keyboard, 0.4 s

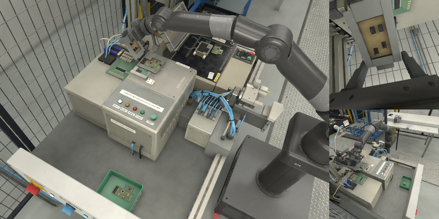R -121 697 897, -67 65 35, -46 0 -89, 78. Camera 1721, 5 81 59, 100 -6 0

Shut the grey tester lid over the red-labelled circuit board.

> d6 r5 s3 l1 x8
